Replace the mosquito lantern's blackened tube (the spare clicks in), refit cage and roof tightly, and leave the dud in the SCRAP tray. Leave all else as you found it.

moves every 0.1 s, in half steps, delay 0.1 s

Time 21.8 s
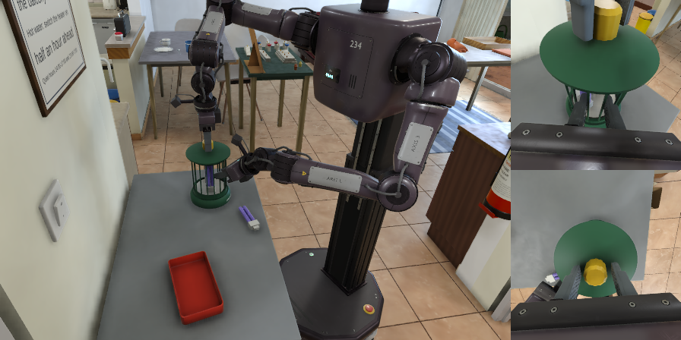C533 R466634490500600499505501600047e474541559 L475657484432557547557500582025e593622420

R503498500500618500500
R502498499500618500500e501490494
R503500500502620499500
R502498499500620500500
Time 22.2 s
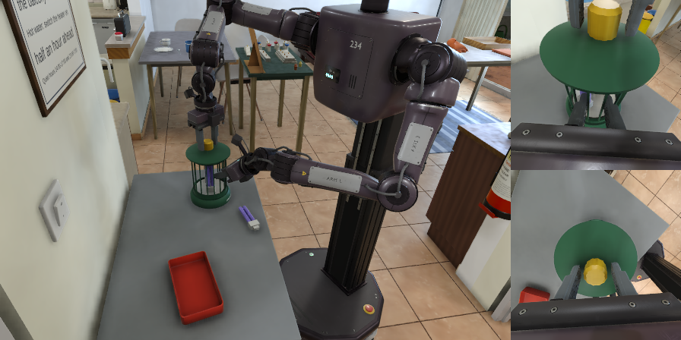C533 R466634490500600499574500567047e474541559 L475657484432557547557500582025e593623420

R503500500500618500500e499502496
R503498500500618500500e500490490
R503498497500618500500
R503500500500620500500e499506498
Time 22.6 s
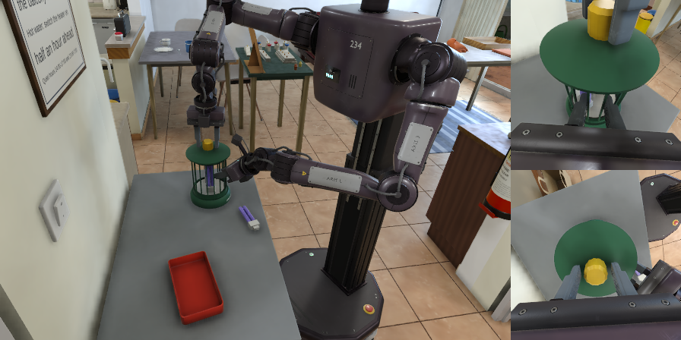C533 R466634490500600500596500473047e474541559 L475657484432557547557500582025e593622420

R503500500500620500500e500494490
R502498499500618500500
R502498499500610500475e497508497
R503498500500570500500
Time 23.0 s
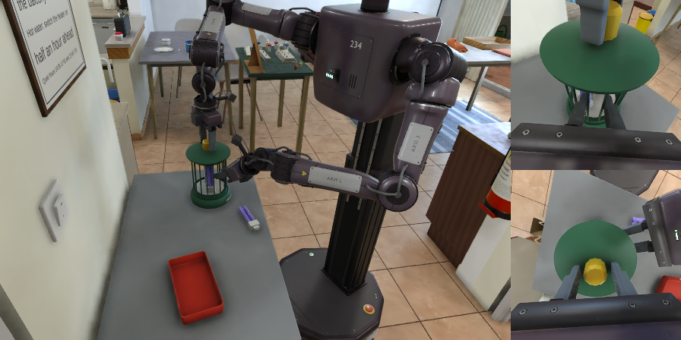C533 R466635490500600500541500409047e474542559 L475657484432557547557500582025e593622420

hold
hold
R503500500500500500500
hold
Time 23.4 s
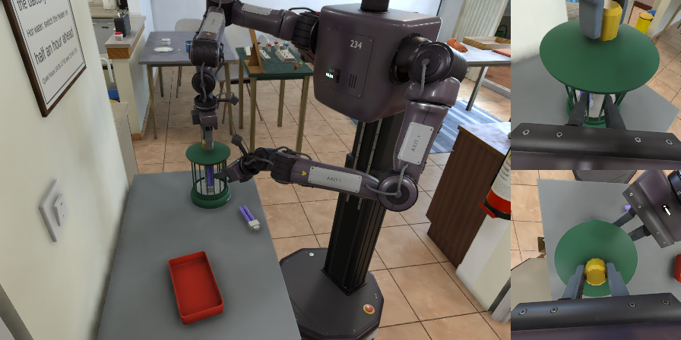C533 R466634490500600500530500405032e474542559 L475657484432557547557500582025e593622420

hold
hold
R503500500500450500500
R503500500500400500500e501488492
R503500500500382500500
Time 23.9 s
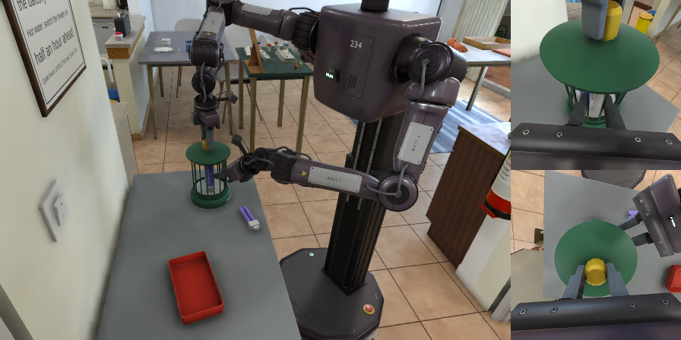C533 R466634490500600500563500422032e474541559 L475657484432557547557500582025e593622420

R503500500500382500500e502482493
R504500499500382500500
R504500499500380500500
R504500499500380500500e501484489
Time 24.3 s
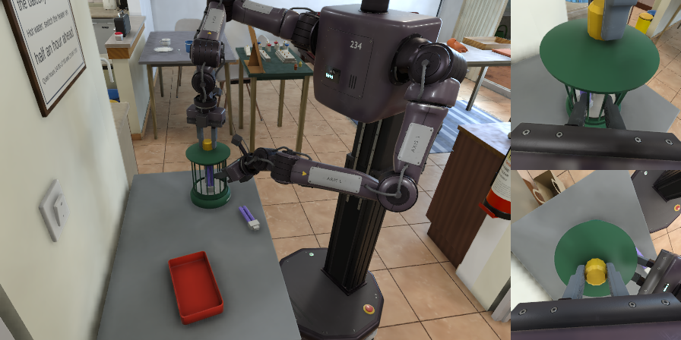C533 R466634490500600500600500501032e474538558 L475657484432557547557500582025e593623420

R504500499500382500500
R504500499500382500500
R504500499500380500500e501484489
R504500499500380500500e499494493
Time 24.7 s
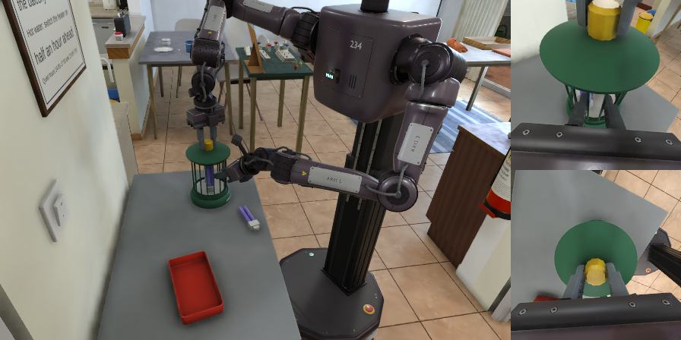C533 R466634490500600500562500579032e475534557 L475657484432557547557500582025e593623420

R504498499500382500500
R504498499500382500500
R504498499500380500500e497506497
R504498499500380500500
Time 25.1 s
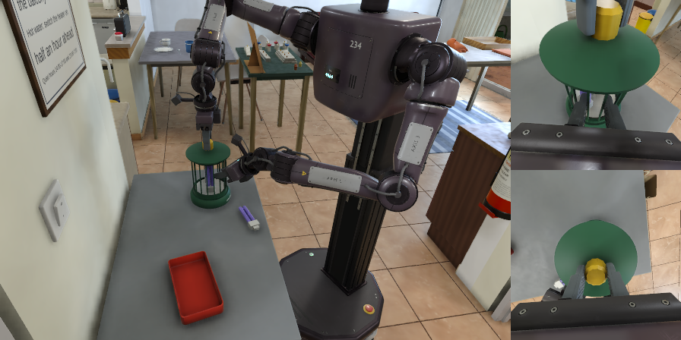C533 R466634490500600500488500599032e475533556 L475657484432557547557500582025e593622420

R503498500500382500500
R503498500498382501500e499506498
R503498500498382501500
R503498500498382501500
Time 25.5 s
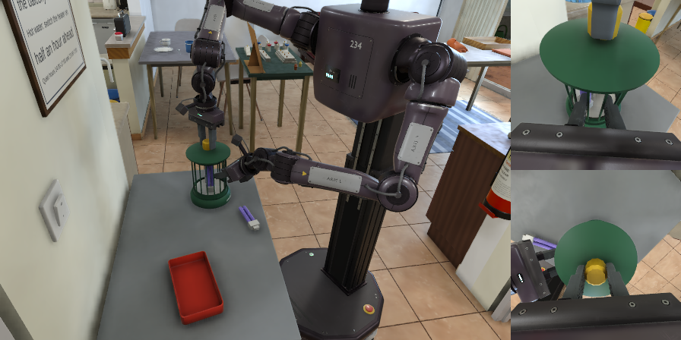C533 R466634490500600500409500542032e475534556 L475657484432557547557500582025e593622420

R503498500498382501500e500502500
R503498500500380500500
R503498500500380500500
R502498499500380500500e497506500
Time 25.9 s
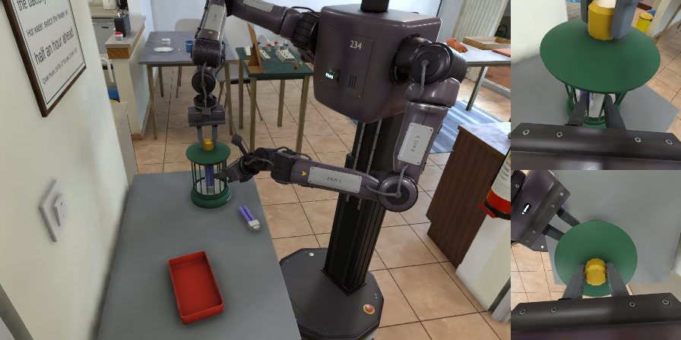C533 R466634490500600500411500455032e475533556 L475657484432557547557500582025e593623420

R502498499500382500500
R502498499500382500500
R504498499500388500515
R504498499500432500500
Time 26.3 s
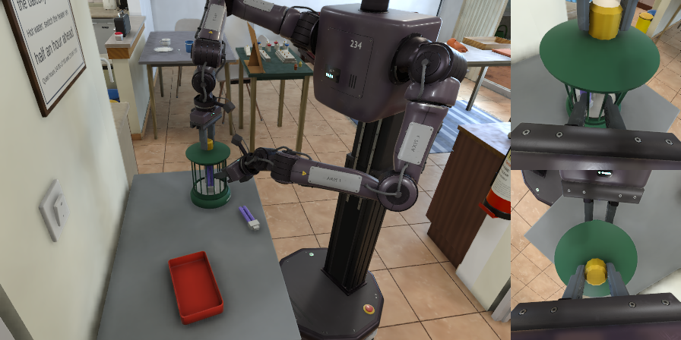C533 R466634490500600500468500405032e475533556 L475657484432557547557500582025e593622420

R502498499500476500500
hold
hold
hold
R503500500500508500500
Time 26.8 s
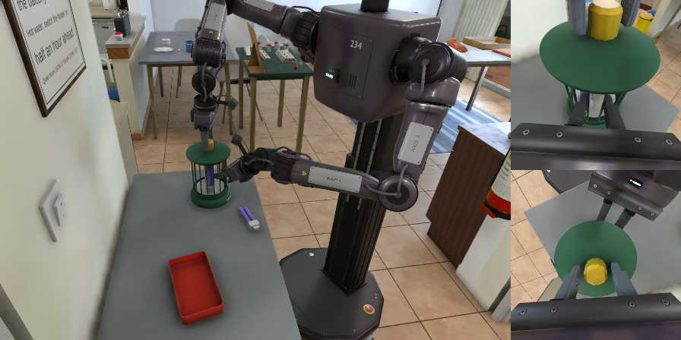C533 R466634490500600500488500401047e475532556 L475657484432557547557500582025e593622420

R503500500500540500500e499504498
R503498500500574500500
R502498499500590500500
R502498499500594500500
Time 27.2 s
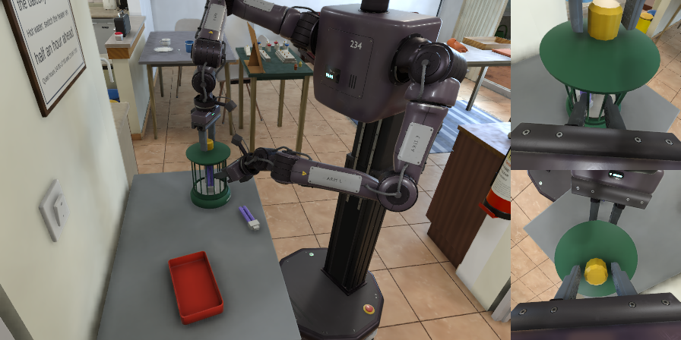C533 R466634490500600500452500412047e475534557 L475657484432557547557500582025e593623420

R503498500500594500500e497510500
R503498497500592500500
R503500497500592500500
R503500500500588500475
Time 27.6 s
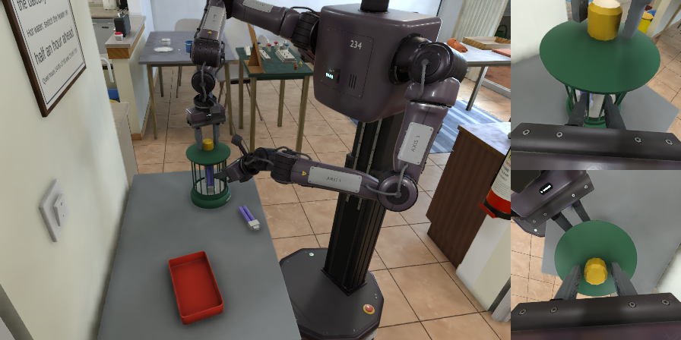C533 R466634490500600500407500464047e474537557 L475657484432557547557500582025e593622420

R503498500500554500500
R503498500500518500500
hold
hold
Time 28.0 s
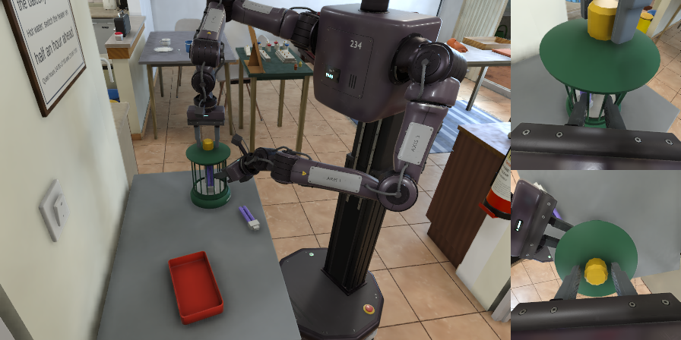C533 R466634490501600500400501497047e474538558 L475657484432557547557500582025e593622420

hold
hold
hold
R502498499501462502500e501486492
R502498499501424502500
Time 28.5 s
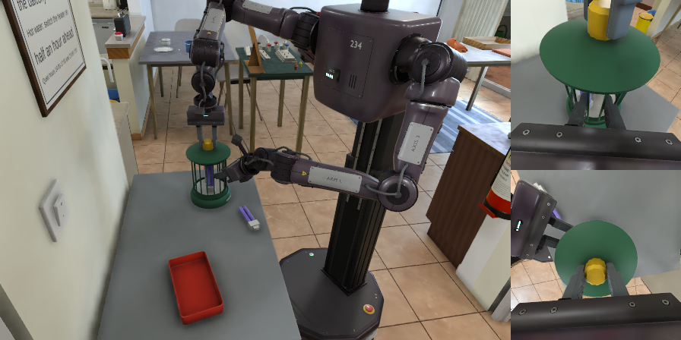C533 R466634490500600500400500497032e474538558 L475657484432557547557500582025e593622420

R503500500500410500500
R503500500500410500500
R503500500500410500500
R502500499500410500500e501484489
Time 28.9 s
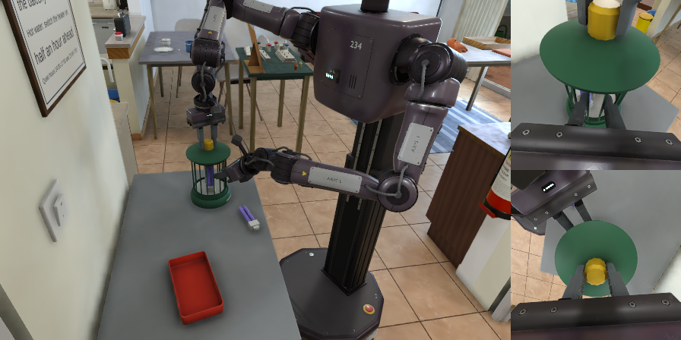C533 R466634490500600500426500432032e475535557 L475657484432557547557500582025e593623420

R502500499500408500500
R503498500498414501500
R503498500498448501500
R503496500500482500500
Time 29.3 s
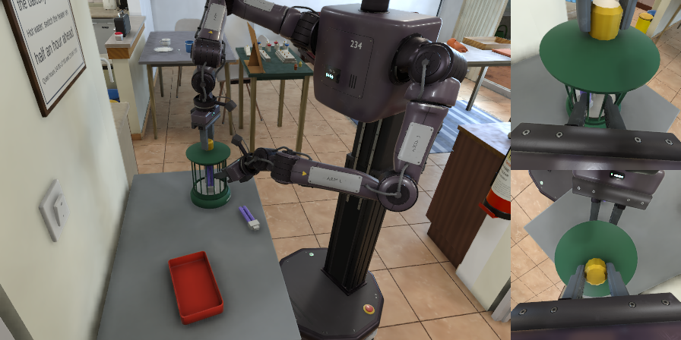C533 R466634490500600500481500402032e475532556 L475657484432557547557500582025e593623420

R502494499
R502492499
hold
hold
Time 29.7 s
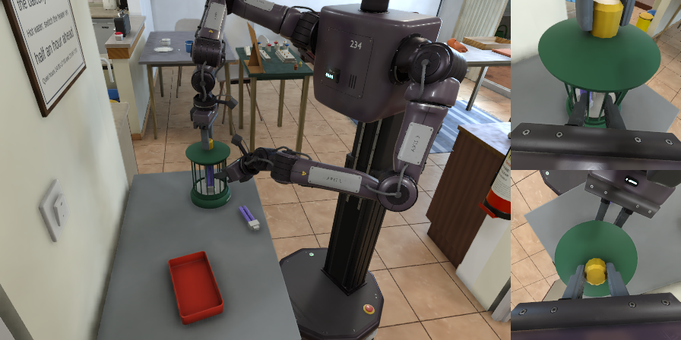C533 R466633490500600500484500401032e475532556 L475657484432557547557500582025e593623420

hold
R503492500
R503482500
R499470498500502500500
R492460499500506500500
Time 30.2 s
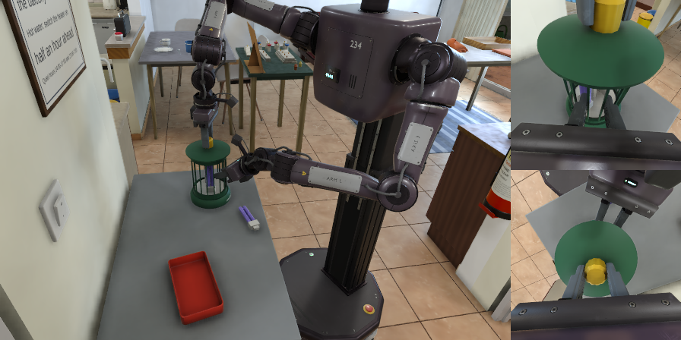C533 R466631490500600500484500401032e476531557 L475657484432557547557500582025e593623420

R470458501500512500500
R450464502500520500500
R430476505501530502500
R414484508501540502500
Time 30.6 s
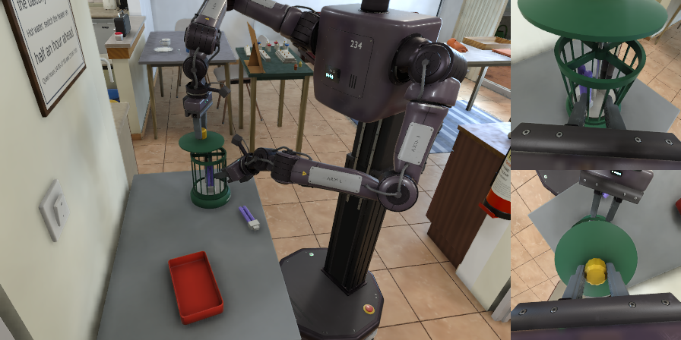C533 R459624490501600500475500403032e477529558 L475657484432557547557500582025e593623420

R408498510500546500500e493504472
R409512511500550500500
R416530514500552503500
R427546518500552503500
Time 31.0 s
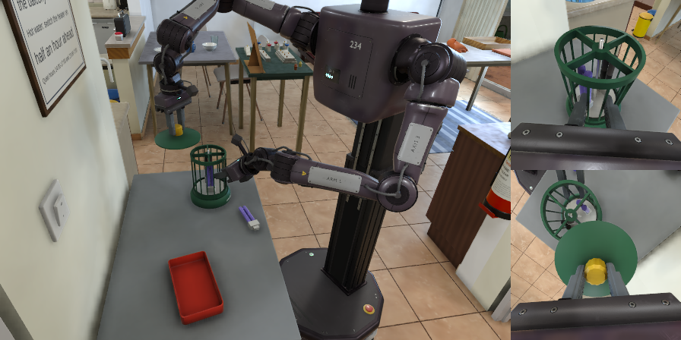C533 R439623492501600500444501417032e475530553 L475657484432557547557500582025e593623420

R439562520500552503500 L503502497
R452574520501552502500 L503494497
R467584519501548502500 L503480497
R479586519500544503500e489566486 L504462499
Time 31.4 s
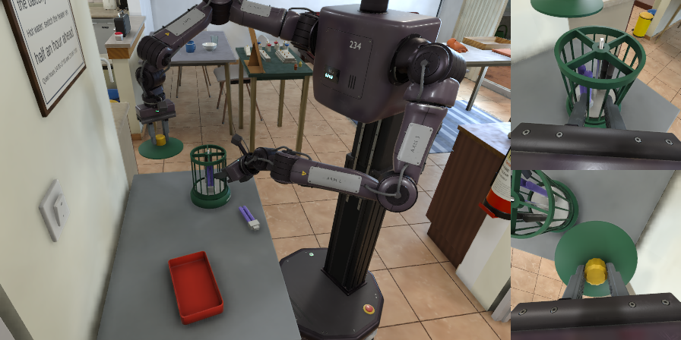C533 R425637497501600500416501445032e472539548 L475657484433557547557500582025e593623420

R492584519498538501500 L506446501
R498578520498532501500 L503432500
R500556513500522500500 L502418499e476494499
R502534506500514500500 L503410500e471492503
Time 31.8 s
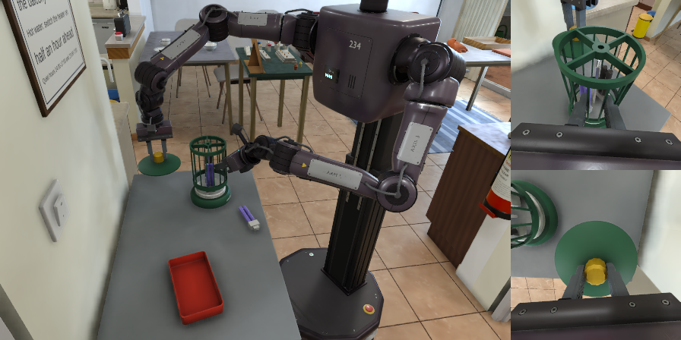C533 R421658501500600500403500474032e470553546 L475644483433557547557500582025e590621418

R504514502 L503406500e463488502
R506502501 L503402500e453486502
L504408499e450484505
L503416500e450480505
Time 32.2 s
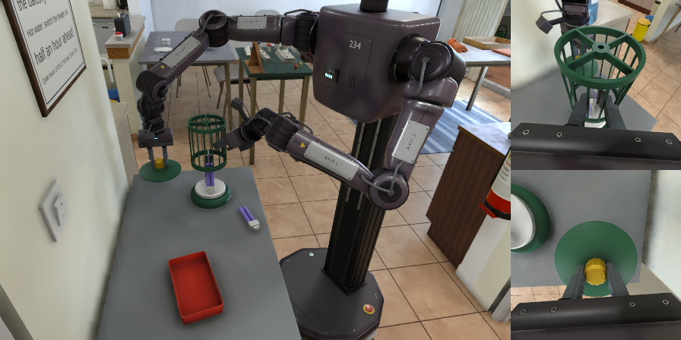C533 R421661502500600500402500478032e470555546 L475623484433557547557500582025e582619419

L503436500e457480504
L503460500
L503480500
hold
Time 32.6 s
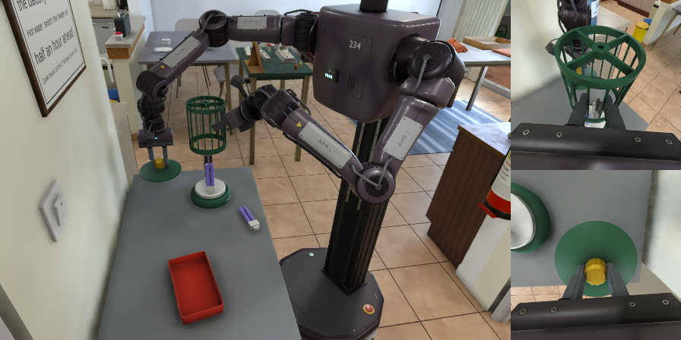C533 R421661502500600500402500478032e470554546 L475612483433557547557500582025e575616419

hold
hold
R504510502501504502500 L510494484500496500500
R505526506501510502500 L520488464500492500500
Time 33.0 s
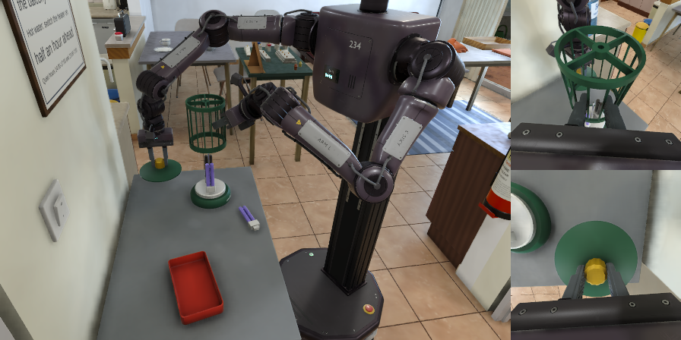C533 R421662502500600500402500480032e470555545 L476611482432557546556500583025e576616419

R508542507500514500500 L533484435500484500500
R508550507498514501500 L544484411500476500500e546506471
R507550505498510501500 L551492397500474500500e565510469
R504540505498506501500 L554502392500472500500e578508466
